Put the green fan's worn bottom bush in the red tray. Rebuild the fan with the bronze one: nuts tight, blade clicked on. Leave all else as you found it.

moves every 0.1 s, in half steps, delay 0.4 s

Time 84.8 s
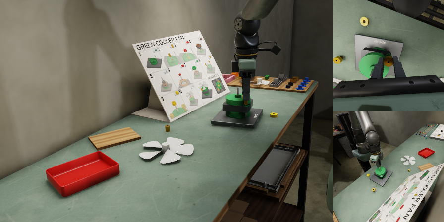C519 R560580500500600500492500400022e599462443

R500500500500394500500
R499500502500392500500
R499500502500392500500
R499500502500392500500
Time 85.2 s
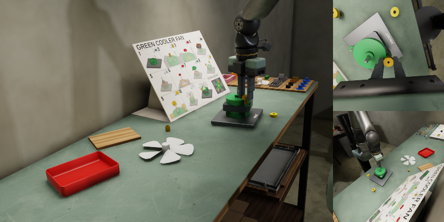C519 R560580500500600500568500426022e601462445

R499500502500392500500e516500512
R499500502500394500500
R499500502500394500500
R499500502500392500500
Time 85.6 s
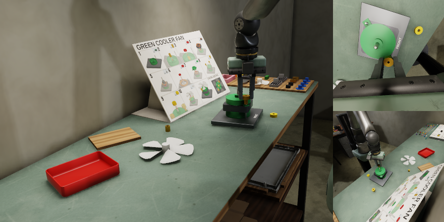C519 R560580500500600500600500499022e603462447

R499500502500392500500
R497500500500392500500
R497500500500392500500
R498500499499394502500
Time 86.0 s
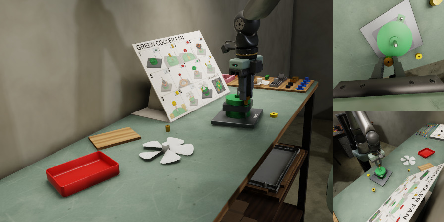C519 R560580500500600500569500573022e606462449

R498500499499392502500
R498500499500392500500
R498500499500392500500
R498498499499394502500
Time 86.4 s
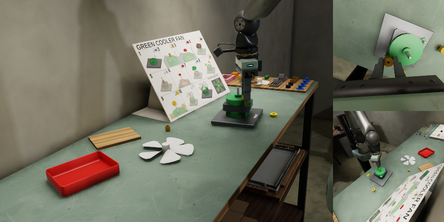C519 R560580500501600500493500600022e608462451

R500498500499394502500
R500498500500392500500
R500498500500392500500
R500498500500400500500
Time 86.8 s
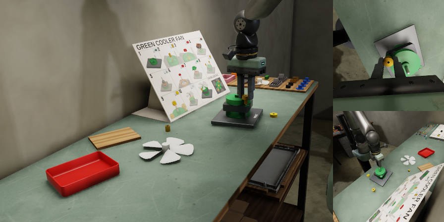C519 R560580500501600500422500563022e610462452

R500498500500438500500
hold
R500500500
R500500500500500500500
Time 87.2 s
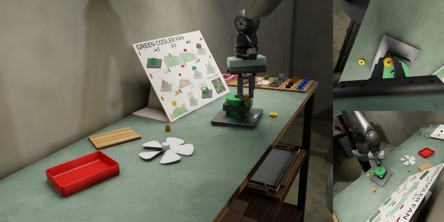C519 R560579500500600500401500486022e613463454

hold
R500498500
R500486500
R500474500500504500500
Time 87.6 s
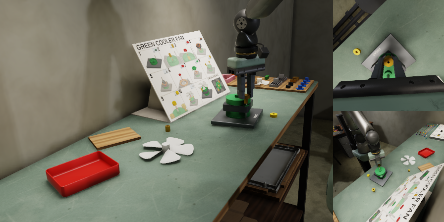C519 R560579500500600500409500459022e613463455

R500472497500522500500
R496478492499542502500
R491490486500556500500
R488502479500562500500
R484516471500564500500
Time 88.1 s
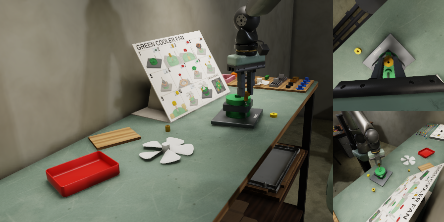C519 R560576500500600500408500460022e614462453

R482526467500564500500
R480536463500564500500
R479542462500564500500
R478544459500564500500
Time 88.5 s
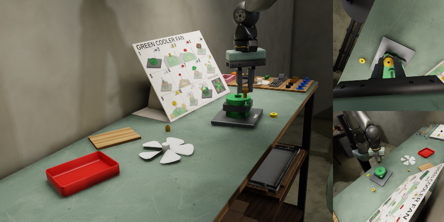C519 R558574497500600500400500499022e613461449

R479544462500564500500
R479542464500564500500
R482542467500566500500
R486536475500566500500
